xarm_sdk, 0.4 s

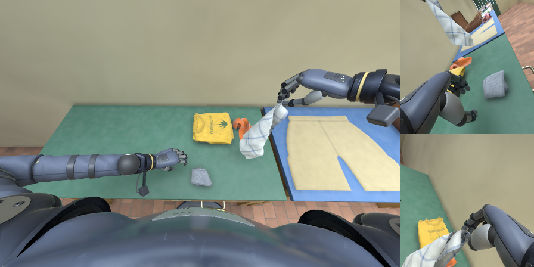R 426 -235 1238, 25 26 -93, 65 67 36, 0, tips 16 42 123, 21 57 125, 4 56 124, -12 52 122, -28 54 109. L 312 114 926, 12 -23 -97, -44 86 -26, 45, tips 15 -17 124, 21 -77 125, 4 -77 126, -13 -77 122, -28 -79 109. Base. Head 3 58. Camera 119 4 1528, 53 3 -85, 5 -100 0
right.set_servo_cartesian([426.2, -234.7, 1237.8, 159.0, -0.2, 135.7])
right.set_gripper_position(0)
right.move_thumb(16.1, 42.3, 122.7)
right.move_index(20.8, 56.9, 125.4)
right.move_middle(3.9, 56.5, 124.2)
right.move_ring(-12.4, 52.3, 121.8)
right.move_little(-27.9, 54.2, 108.7)
left.set_servo_cartesian([312.1, 114.4, 925.8, -165.1, 0.2, -153.2])
left.set_gripper_position(398)
left.move_thumb(14.7, -16.9, 124.3)
left.move_index(20.8, -76.8, 125.2)
left.move_middle(3.8, -76.9, 125.5)
left.move_ring(-12.6, -77.2, 121.9)
left.move_little(-27.7, -79.1, 109.4)
base.move(0.0, 0.0, 0.0)
head.move(3.0, 58.1)

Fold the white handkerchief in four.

right.set_servo_cartesian([427.8, -232.4, 1251.7, 157.8, -0.1, 136.6])
right.move_thumb(16.4, 51.4, 119.2)
right.move_index(21.0, 50.4, 122.9)
right.move_middle(4.1, 54.8, 123.4)
right.move_ring(-12.4, 52.2, 121.8)
right.move_little(-27.8, 54.2, 108.8)
left.set_servo_cartesian([312.2, 114.4, 925.7, -165.1, 0.2, -153.2])
left.set_gripper_position(399)
left.move_thumb(14.8, -16.7, 124.3)
left.move_index(20.8, -76.5, 125.2)
left.move_middle(3.8, -76.5, 125.5)
left.move_ring(-12.6, -76.9, 121.9)
left.move_little(-27.7, -79.3, 109.4)
head.move(2.8, 58.1)
